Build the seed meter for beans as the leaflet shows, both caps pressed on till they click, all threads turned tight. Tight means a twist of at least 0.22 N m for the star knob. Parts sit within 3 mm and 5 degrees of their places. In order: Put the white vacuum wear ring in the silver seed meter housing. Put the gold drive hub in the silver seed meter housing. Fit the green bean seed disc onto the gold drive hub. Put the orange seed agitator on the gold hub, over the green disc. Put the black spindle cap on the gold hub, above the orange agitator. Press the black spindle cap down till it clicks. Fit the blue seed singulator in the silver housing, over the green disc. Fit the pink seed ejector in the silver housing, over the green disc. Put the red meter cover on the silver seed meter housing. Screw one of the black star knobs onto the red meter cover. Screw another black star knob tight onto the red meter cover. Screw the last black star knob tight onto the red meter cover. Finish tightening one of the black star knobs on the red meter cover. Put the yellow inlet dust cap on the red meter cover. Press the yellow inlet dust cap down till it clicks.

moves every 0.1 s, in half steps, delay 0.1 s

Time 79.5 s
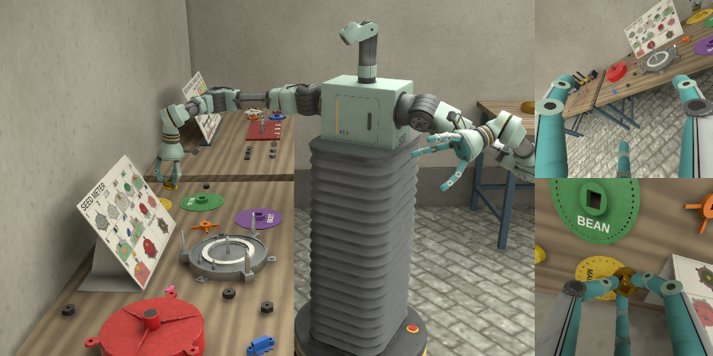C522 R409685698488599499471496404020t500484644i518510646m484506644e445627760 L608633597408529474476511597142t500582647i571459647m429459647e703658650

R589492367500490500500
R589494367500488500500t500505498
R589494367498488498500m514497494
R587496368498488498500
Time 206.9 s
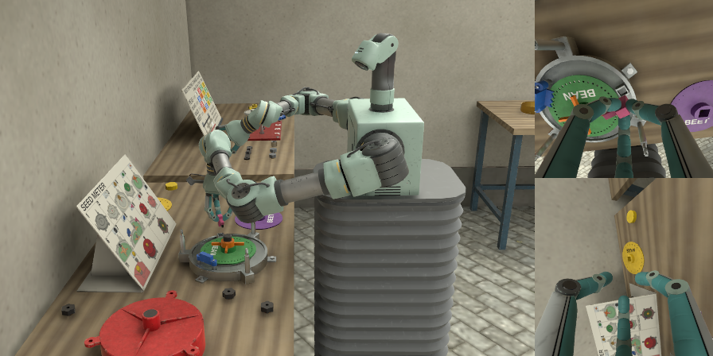C522 R448657710422558525532571437038t500473647i523514646m477513646e535627752 L457691636502600499470502595010t500512646i511494646m487493646e484649576

L492536502475500463500i479508487m522508486e510456591
L495532501482498471500
L498522499
L500516496
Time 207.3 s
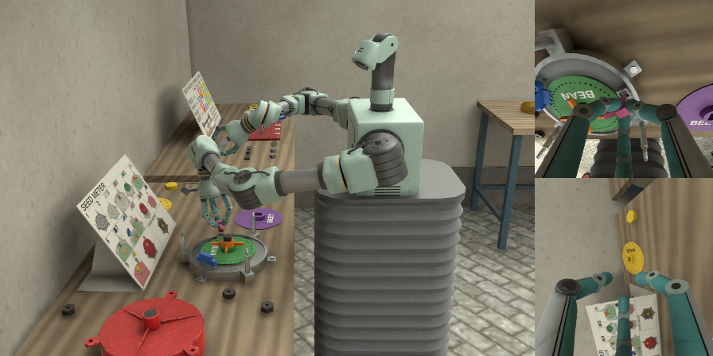C522 R448658711422558525532571437038t500473647i523514646m477513646e535627752 L456696637520597487471518594010t500511645i512493646m488493646e486644587

L503512495
L500508496
L497504501
L495502501
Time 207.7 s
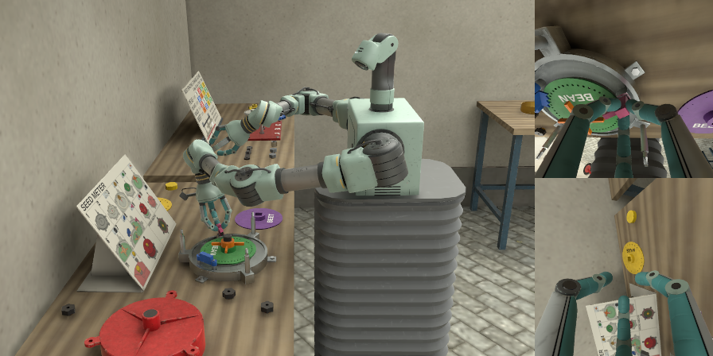C522 R448657710422558525532571437038t500473647i523514646m477513646e535627752 L455698636522597486471520594010t500511645i512493646m488492646e486644589

L494502503501500503500
L500500500506500513500t500489494i478509486m521509487
L507498495513500526500
L513500489519500536500
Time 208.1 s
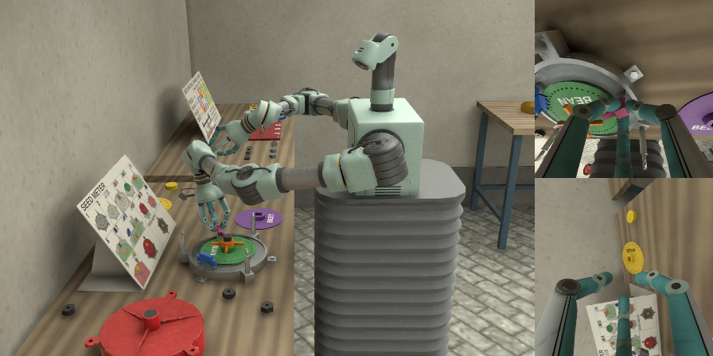C522 R448657711422558525532571437038t500473647i523514646m477513646e535627752 L454699637519597487471518594010t500510645i512493646m488492645e486646587

L516502488521500540500
L512502491517500531500
hold
hold
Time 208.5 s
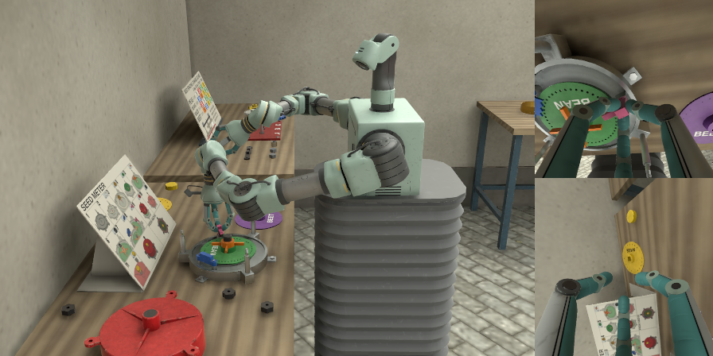C522 R448657710422558525532571437038t500473647i523514646m477513646e535627752 L456699636502600496469504595010t500511645i512493646m488492645e485652575

hold
hold
L502498497
hold
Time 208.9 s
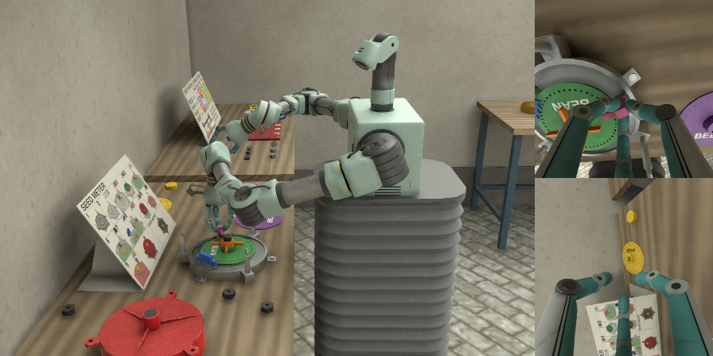C522 R448657710422558525532571437038t500473647i523514646m477513646e535627752 L456699636500600498469502595010t500511645i512493646m488492645e486653575

hold
L502500497
L505502496
L506506494
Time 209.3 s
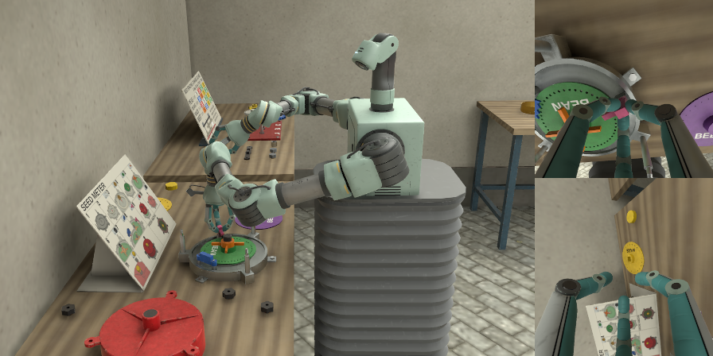C522 R448657710422558525532571437038t500473647i523514646m477513646e535627752 L456700636500600498469502595010t500511645i512493646m488492645e486653574

L506508494t500490495i477509486
L505506496
hold
hold
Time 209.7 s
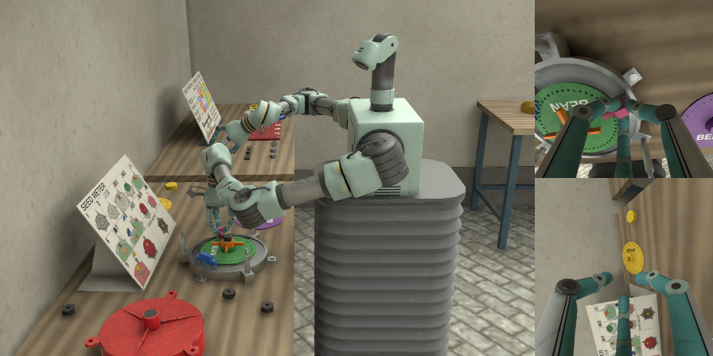C522 R448657710422558525532571437038t500473647i523514646m477513646e535627752 L456701636500600498469502595010t500511645i512493646m488492645e486654574

hold
Lt500492496i483507490m517507491
Lt500497499i494502498m506502498
Lt500501500i501500500m499500500
Lt500502500i502499500m498499500
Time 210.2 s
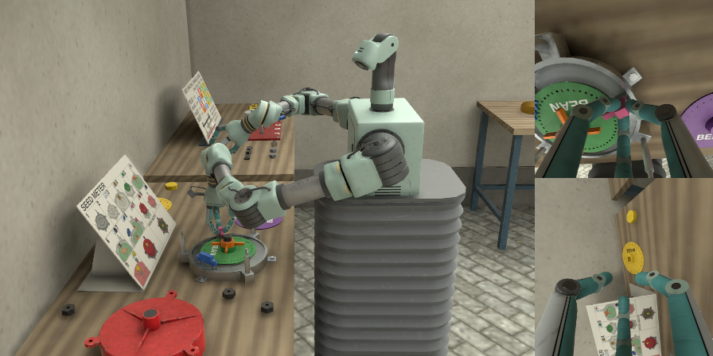C522 R448657710422558525532571437038t500473647i523514646m477513646e535627752 L456701636500600498469502595011t500511646i512492646m487492646e486654574

Lt500503500i502498500m498498500
Lt500504500i503498500m497498500
Lt500511500i509495500m491494500
Lt500511501i508496500m492496500
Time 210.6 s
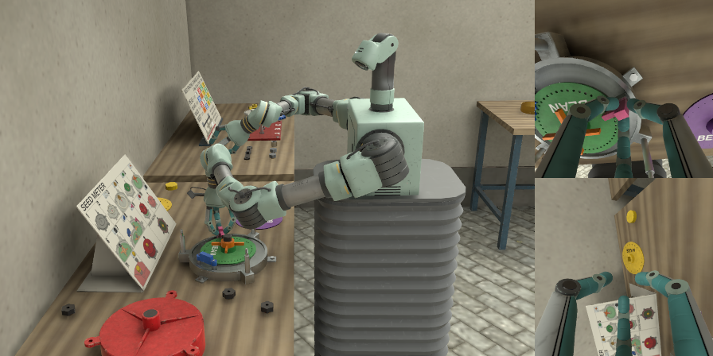C522 R448658710422558525532571437038t500473647i523514646m477513646e535627752 L456701636500600498469502595019t500515646i515491646m484490646e486654574

Lm495498500
hold
hold
L504488498t500501500
L504476498
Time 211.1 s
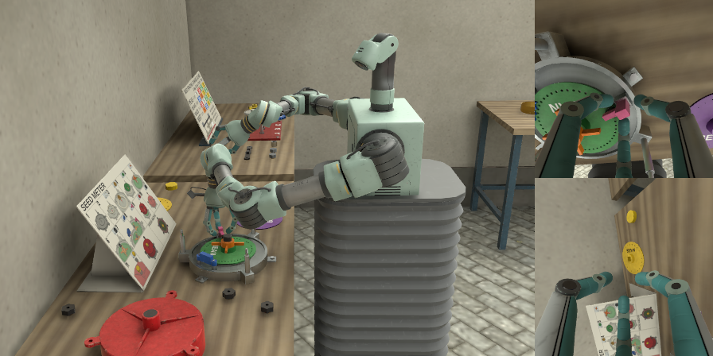C522 R448657710422558525532571437038t500473647i523514646m477513646e535627752 L457701636500600498469502595035t500525647i522487647m477487646e486654574

L502456497502500501500
L502440497503500499500
L501430498
L503434499503500499500
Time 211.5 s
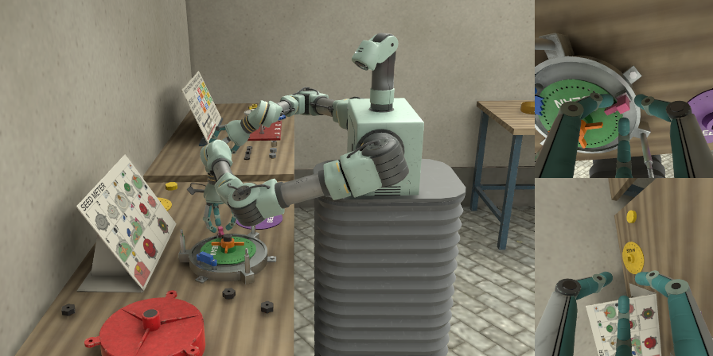C522 R448657710422558525532571437038t500473647i523514646m477513646e535627752 L457695636500600498469501595036t500526647i522487647m477487646e484649573

L503450499503500499500
hold
hold
L502492497
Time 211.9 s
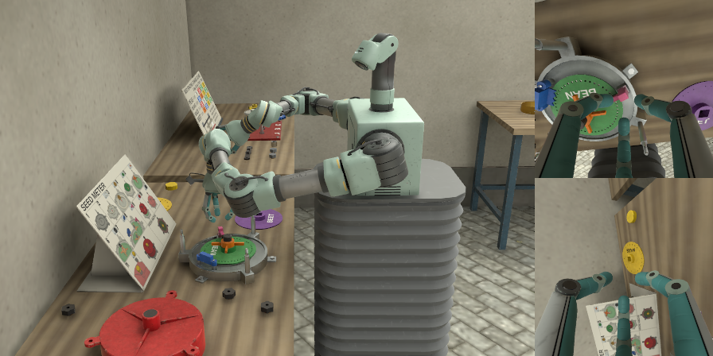C522 R448657710422558525532571437038t500473647i523514646m477513646e535627752 L457689636500600499469501595036t500526647i522487647m477487646e483645572

hold
hold
L501488482505494507500t500505500i504498500m496498500
L497480466508488514500t500512500i510494500m490494500
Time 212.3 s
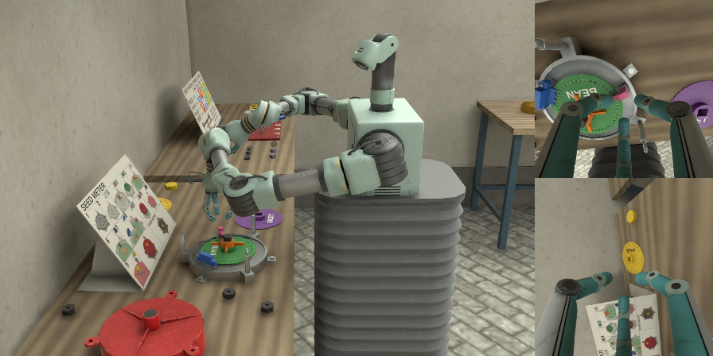C522 R448657710422558525532571437038t500473647i523514646m477513646e535627752 L457688636500600500469500595036t500526647i522487647m477487646e482644572

L493468443515480522500i510494500
L491460428518474529500e502514404
L489454418522468534500
L489452415523466536500
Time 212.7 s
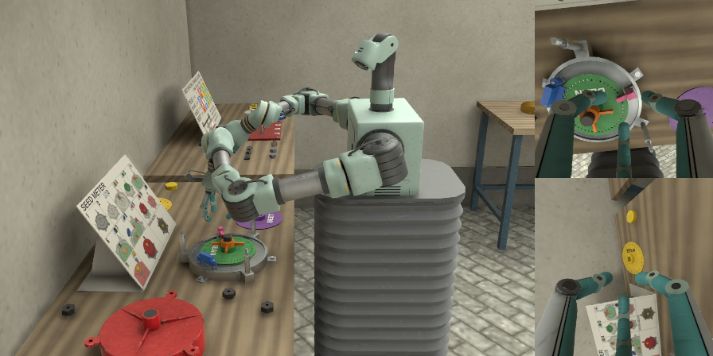C522 R448657710422558525532571437038t500473647i523514646m477513646e535628752 L455684628489599506460490591059t500537647i532481647m468482646e482646558

L488452412523466536500
L487456410521466535500
L487460410521468535500
L486464407520468537500e535528407
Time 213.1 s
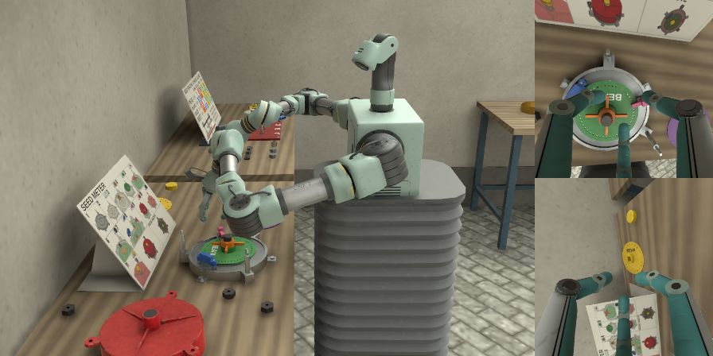C522 R448657710422558525532571437038t500473647i523514646m477513646e535628752 L452677616468594514448471581060t500538647i533481647m467481646e485647541

L486468407522468538500
L486472404521468540500
L484476403519468539500
L485482401518468540500
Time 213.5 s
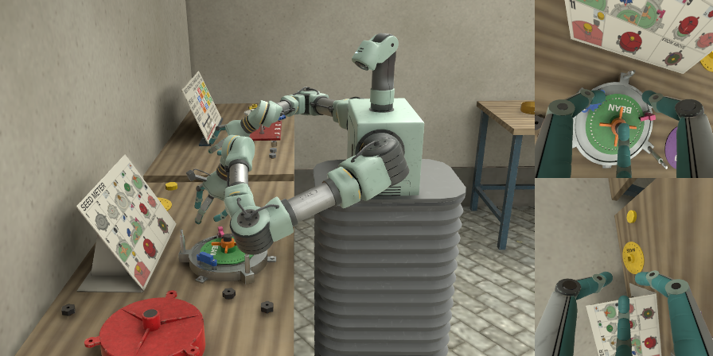C522 R448657710422558525532571437038t500473647i523514646m477513646e535627752 L449673602448584517444452567060t500538647i533481647m467481646e492652527

L485486401518468540500
L484490399518466540500e571558428
L482494391518464538500e576552428
L478496381517462531500e576540428
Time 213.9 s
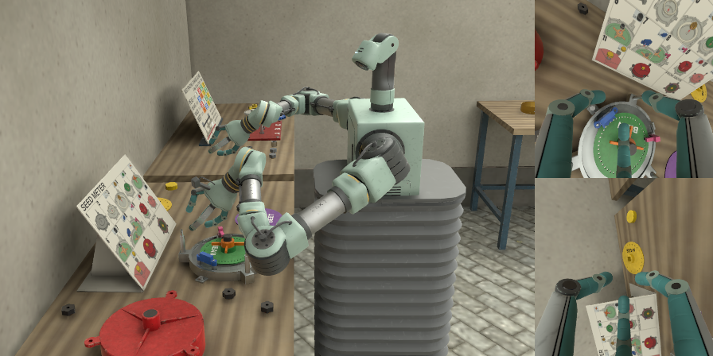C522 R448657710422558525532571437038t500473647i523514646m477513646e535627752 L446670587430570514445435552060t500538647i533481647m467481646e502660516

L474496372514460515500e561512429
L473496369512460495500e544484435
L474496377510462478500e523462448
L475496387510464467500e507450460
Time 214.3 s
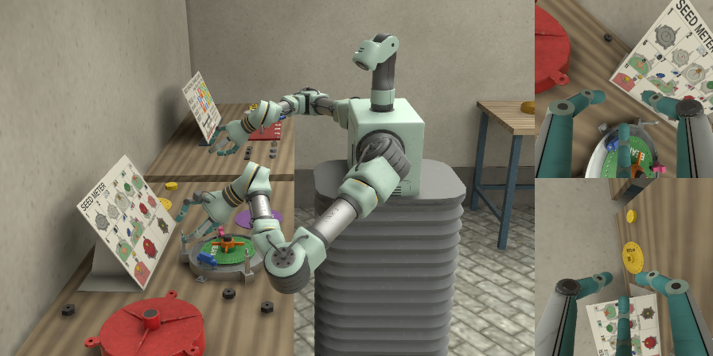C522 R448657710422558525532571437038t500473647i523514646m477513646e535627752 L441670568423564504441427535060t500538647i533481647m467481646e510660505

L476496397511466460500
L476498401512468459500
L478500402513468457500
L478502402513468457500
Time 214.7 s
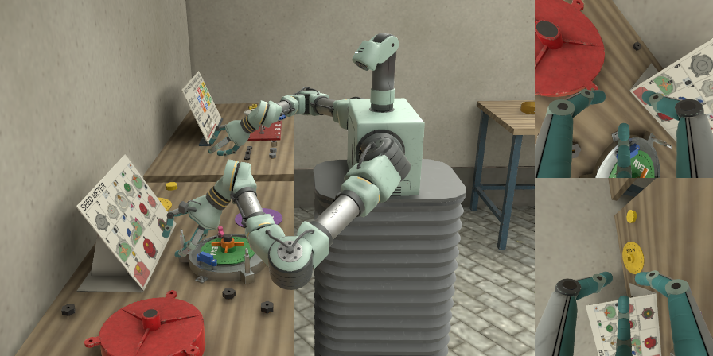C522 R448657710422558525532571437038t500473647i523514646m477513646e535628752 L438671552437578495423439520060t500538647i533481647m467481646e510652501

L478506402515468458500
L477508404514468460500
L477512404514468460500
L478514406514466460500
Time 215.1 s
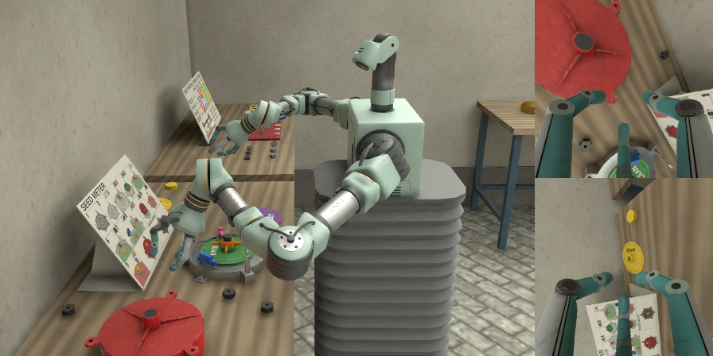C522 R448657710422558525532571437038t500473647i523514646m477513646e535627752 L434672538457590493410457502060t500538647i533481647m467481646e509645499

L478516406516466461500
L478520406516466461500
L478522406516466461500
L478522409515466462500
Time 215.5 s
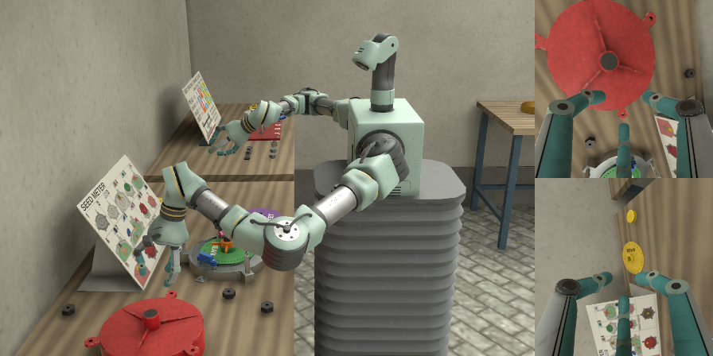C522 R448657710422558525532571437038t500473647i523514646m477513646e535627752 L431676524478597495404478483060t500538647i533481647m467481646e505640501

L482520418513470466500
L486518432510476471500
L494512455506484481500
hold
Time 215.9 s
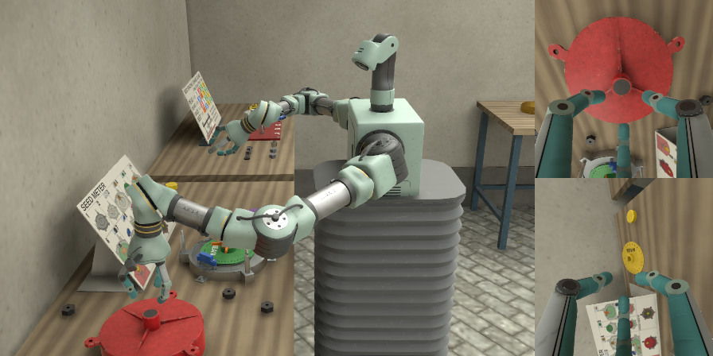C522 R448657710422558525532571437038t500473647i523514646m477513646e535627752 L428679512497600500405497468060t500538647i533481647m467481646e498636508

L503500490
L505496496498498499500
hold
hold
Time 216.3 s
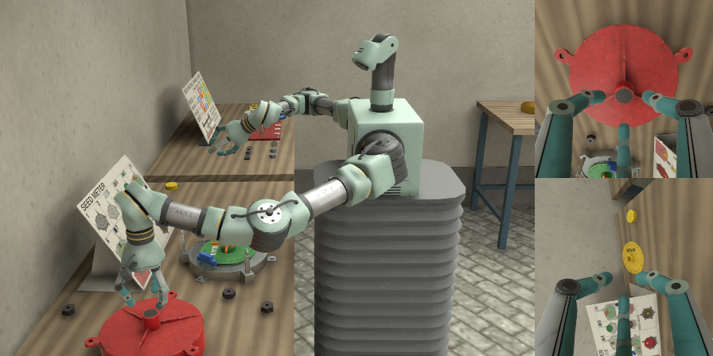C522 R448657710422558525532571437038t500473647i523514646m477513646e535627752 L428680509500600500406500465060t500538647i533481647m467481646e498635509

L502516501
L501536503
L501556503
L502564501
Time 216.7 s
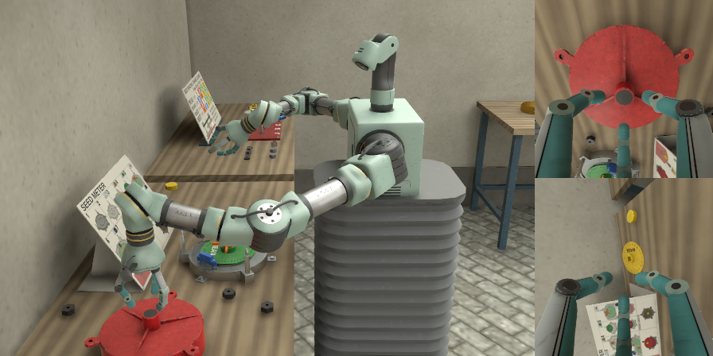C522 R448657710422558525532571437038t500473647i523514646m477513646e535627752 L428683509500600500406500465060t500538647i533481647m467481646e498637509

L503558502
L504546500
hold
L504512500
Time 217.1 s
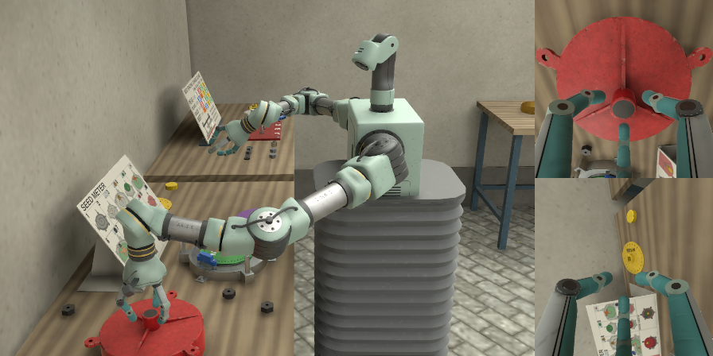C522 R448657710422558525532571437038t500473647i523514646m477513646e535627752 L428692510500600500406500465060t500538647i533481647m467481646e498641510

hold
Lt500496500i496502500m503502500
Lt500488500i490506500m510505500
Lt500488500i490506500m510505500
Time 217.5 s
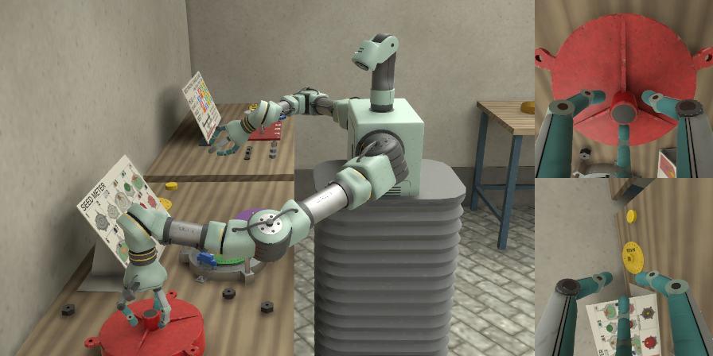C522 R448657710422558525532571437038t500473647i523514646m477513646e535627752 L428693510500600500406500465056t500536647i531482647m469482646e498642510

Lt500488500i489506500m510505500
Lt500488500i489506500m510506500
Lt500501500i492505500m501501500
Lt500488494i485509492m514509493
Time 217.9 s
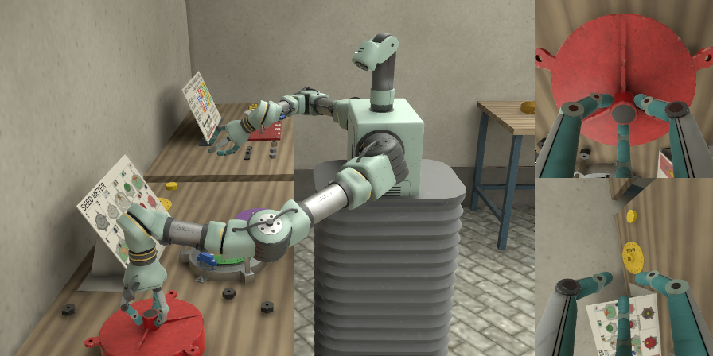C522 R448657710422558525532571437038t500473647i523514646m477513646e535627752 L428693509500600500406500465036t500525648i522487648m477486648e498642510

Lt500476486i471517480m529517481
Lt500470483i467519475m534519476
Lt500476488i474516482m528516483
Lt500476488i472517481m529517482
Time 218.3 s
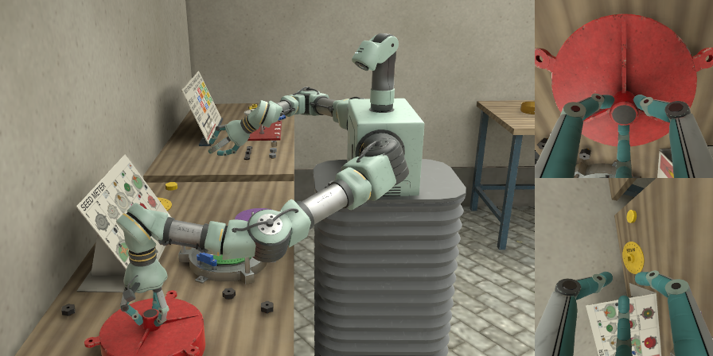C522 R448657710422558525532571437038t500473647i523514646m477513646e535627752 L428693509500600500406500465032t500524646i520488646m478487646e498642510

Lt500473485i469519477m533519477
Lt500470483i466521473m536521474
Lt500469482i464522472m537522472
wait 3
L504494505
hold
L504494505500500500500
hold
hold
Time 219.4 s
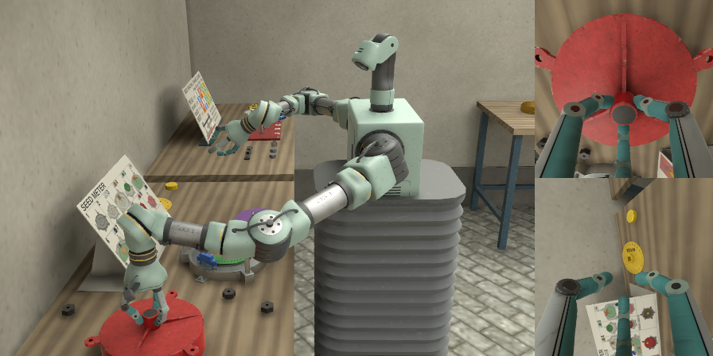C522 R448657710422558525532571437038t500473647i523514646m477513646e535627752 L428693510500600500407500464032t500524646i520488646m478487646e499642510

L503468502
L508440507
L520406521499506502500
L537384540499508502500
L558378563500512500500
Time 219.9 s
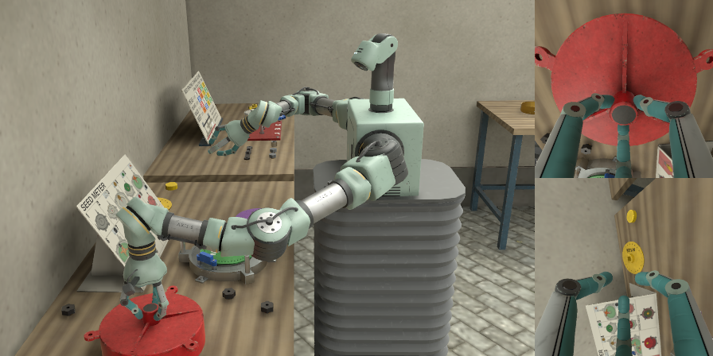C522 R447657710422558525532571437038t500473647i523514646m477513646e535627752 L429686511500600500406500465032t500524646i520488646m478487646e499638507

L572386580500514500500
L581402595500514500500
L584420606501514498500
L587438614501514498500
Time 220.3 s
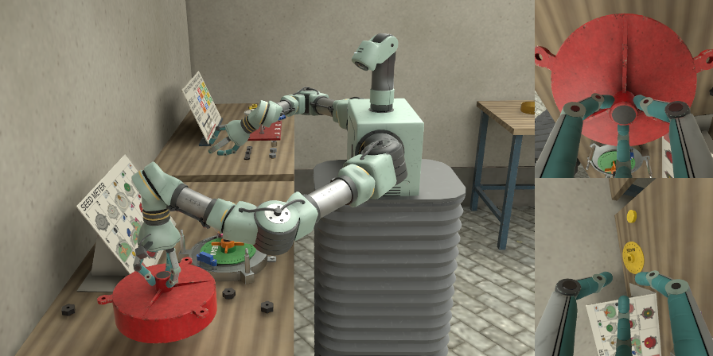C522 R448657710422557525532571437038t500473647i523514646m477513646e535627753 L438670523499600499404499472032t500524646i520488646m478487646e504631500

L583450621501514498500
L579462628501516498500i464521471m536523471
L576472633501516498500
L568480638501516498500
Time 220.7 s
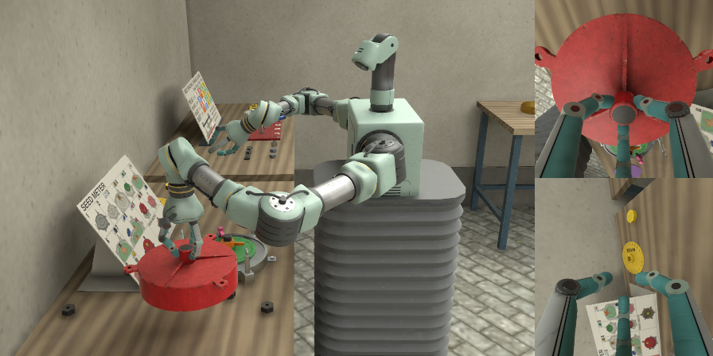C522 R448657710422558525532571437038t500473647i523514646m477513646e535627752 L450663540499600499402499479032t500524646i520488646m478487646e504625500

L564486642501514498500e458492550
L556490643501514498500e446492566
L548492645501514498500
L541494646501514498500
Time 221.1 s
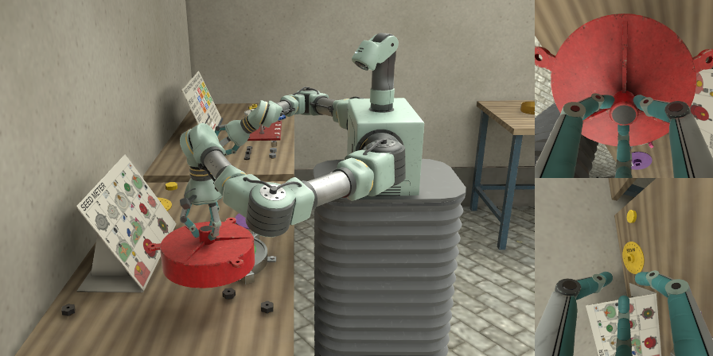C522 R448657710422558525532571437038t500473647i523514646m477513646e535628752 L459662561500600500401500487032t500524646i520488646m478487646e497623508

L533492648500514500500
L527490649502514501500
L522492651502516501500
L516494650502516501500e445496628
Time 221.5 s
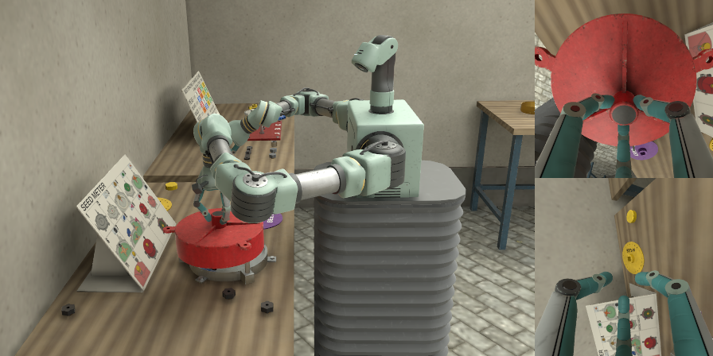C522 R448657710422558525532571437038t500473647i523514646m477513646e535628752 L464662583500600500400500494032t500524646i520488646m478487646e488621523

L508494647500514500500e451502633
L502494633500512500500e461506625
L499494610500510500500e472504609
L500494572e483504573
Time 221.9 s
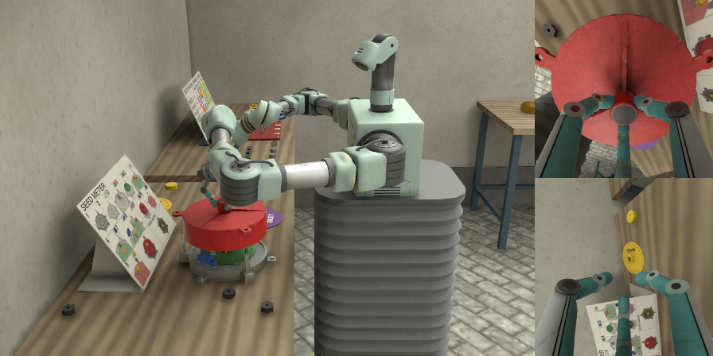C522 R448657710422558525532571437038t500473647i523514646m477513646e535627752 L464662605500600499400500502032t500524646i520488646m478487646e481621542

L501492538e493504537
Le497502517
L503492502502500501500
Lm536524472
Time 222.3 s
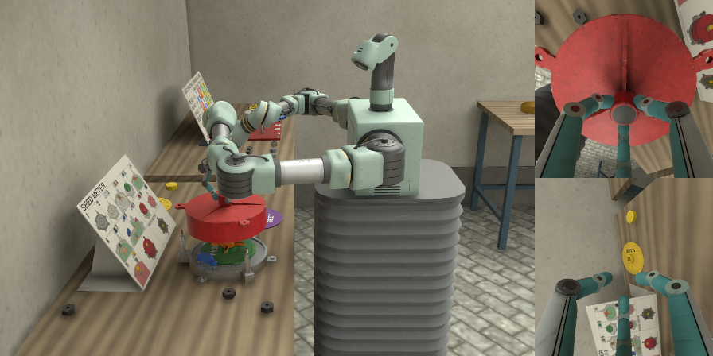C522 R448657710422558525532571437038t500473647i523514646m477513646e535627752 L464662612500600499400500504032t500524646i520488646m478487646e480621546

hold
hold
hold
L503494495
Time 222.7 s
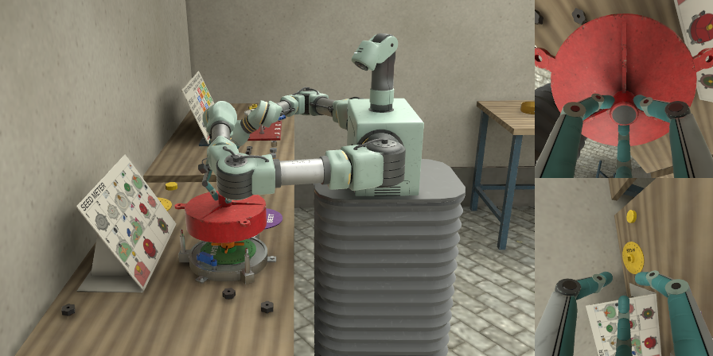C522 R448657710422558525532571437038t500473647i523514646m477513646e535627752 L464662613500600500400500504032t500524646i520488646m478487646e480621546

hold
L501494494
hold
hold
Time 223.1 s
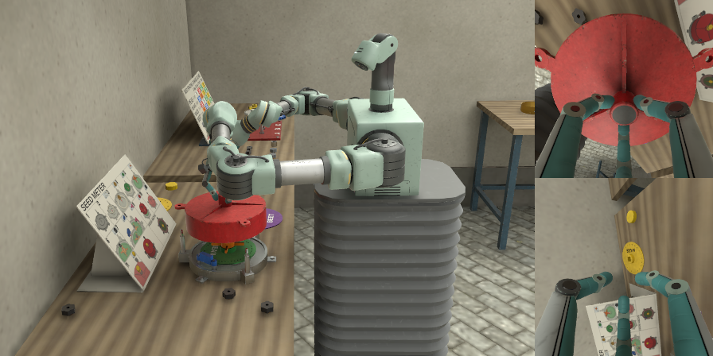C522 R448657710422558525532571437038t500473647i523514646m477513646e535627752 L464663612500600500400500504032t500524646i520488646m478487646e480621546

hold
hold
L504522493
L505548491503500499500
L505570491
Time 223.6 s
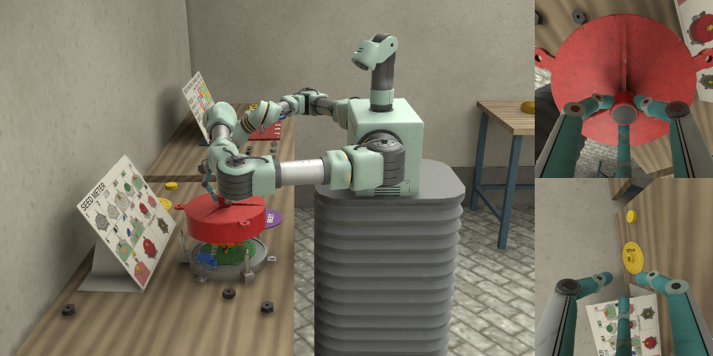C522 R448657710422558525532571437038t500473647i523514646m477513646e535627752 L464665612500600500400500504032t500524646i520488646m478487646e481624546

L504572493
L505562496
L504550498
L503538499
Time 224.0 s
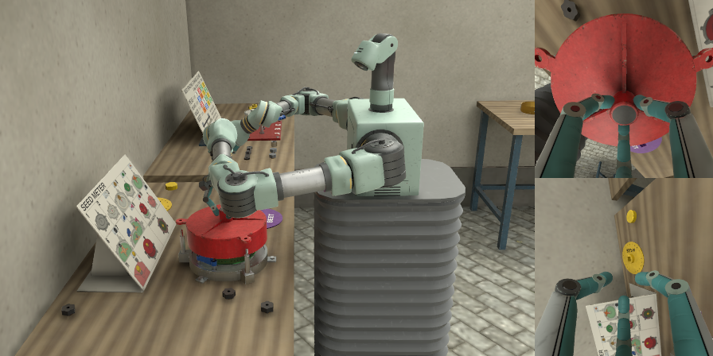C522 R448657710422558525532571437038t500473647i523514646m477513646e535627752 L464676611501600501400501504032t500524646i520488646m478487646e482633544

L503532499t499469483i465521472m536524471
L503526499
L504524498
L502524497
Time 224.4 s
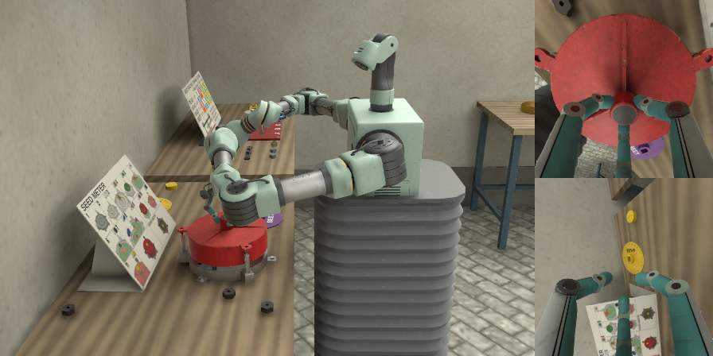C522 R448657710422558525532571437038t500473647i523514646m477513646e535627752 L464682611501600501400501504032t500524646i520488646m478487646e482638545

L504522498
L504516498
hold
hold
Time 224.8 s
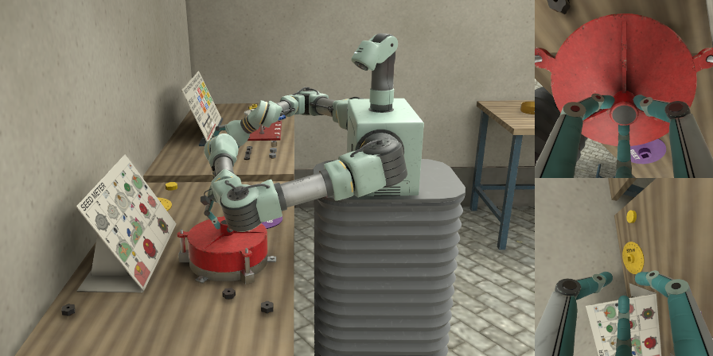C522 R448657710422558525532571437038t500473647i523514646m477513646e535627752 L464685611500600501400500504032t500524646i520488646m478487646e483641544

hold
L504502498t499476488i473517481m530519480
Lt500492497i490506495m511507495
Lt500501500i501500500m499500500
Lt500502500i501499500m498499500
Lt500502500i502498500m498499500
Lt500503500i503498500m497498500
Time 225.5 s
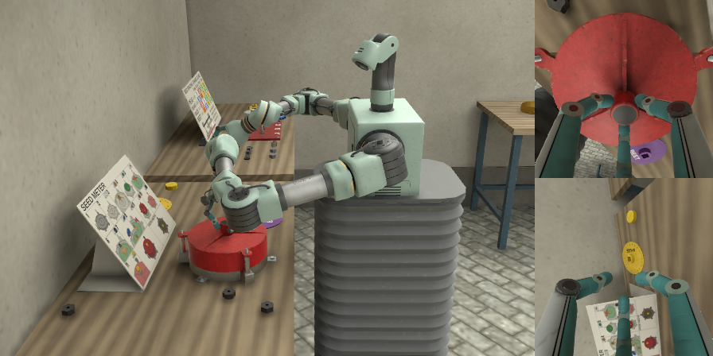C522 R448657710422558525532571437038t500473647i523514646m477513646e535627752 L465686611500600501400500504038t500527647i522487646m475486646e483641544

L501498498t500509500i510495500m492495500
Lt500509500i508496500m494496500
Lt500506500i506497500
hold
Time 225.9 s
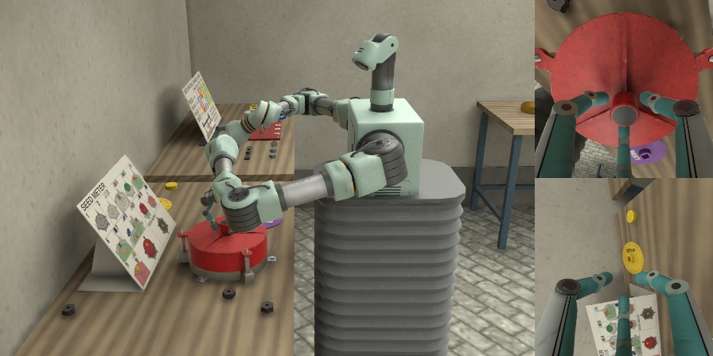C522 R448657710422558525532571437038t500473647i523514646m477513646e535627752 L464686611501600501400501504056t500536647i530482646m469482646e483642544

L501494498
L501482498
L501464498
L504440498499500502500
L504426498
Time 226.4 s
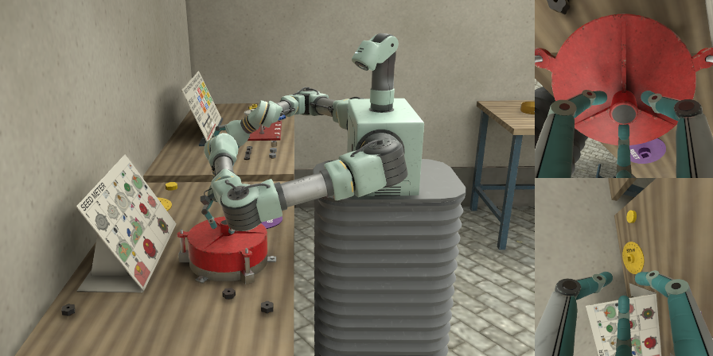C522 R448657710422558525532571437038t500473647i523514646m477513646e535627752 L464683611501600501400500504056t500536647i531482647m469482646e482638544

L504436498e491450508
L504458498
hold
hold
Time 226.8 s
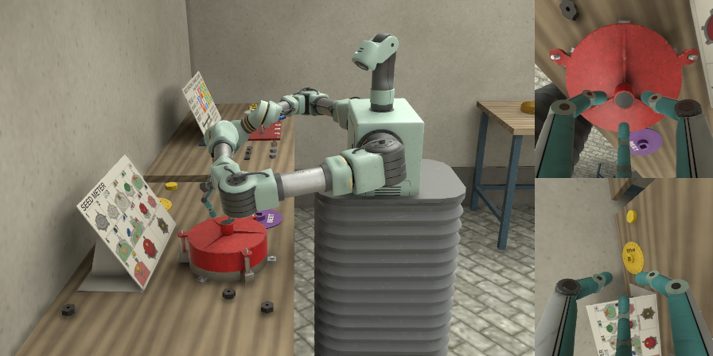C522 R448657710422558525532571437038t500473647i523514646m477513646e535627752 L465675611500600500400500504056t500536647i531482647m469482646e481632545

L501496498
hold
L500496496499498502500t500496500i497502500m503502500
L490496481504486509500t500495499i495503499m505503499
L479498460510470519500t500485495i482511493m518511493
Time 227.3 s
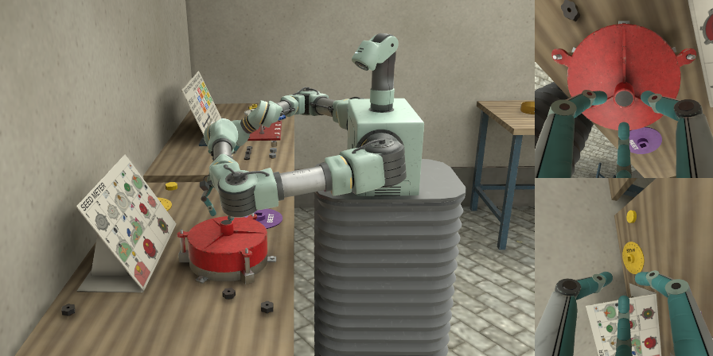C522 R448657710422558525532571437038t500473647i523514646m477513646e535627752 L464674611500600500400500504053t500534647i530483646m470483646e481631544

L468498435516450532500t500497499i496502499m504502499
L464500415522436542500t500488497i486508495m514508495
L467498405528428548500t500506503i508495504m492495504e547546391
L473500402531424550500
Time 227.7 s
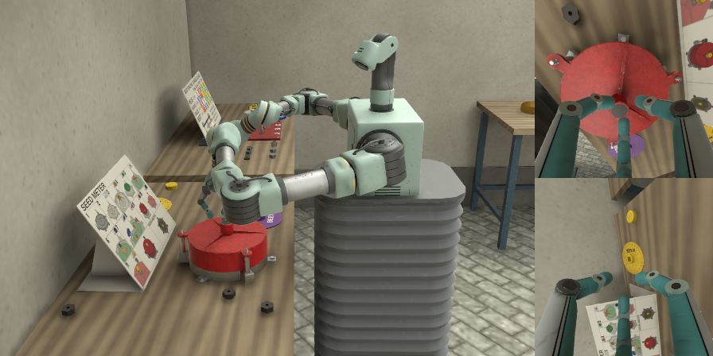C522 R448657710422558525532571437038t500473647i523514646m477513646e535627752 L459675603483598506403485479027t500523644i517490643m482490643e486635531

L485504401536424550500
L496510403537422549500
L508520401536420534500i502499500
L517528402534418517500e566540420
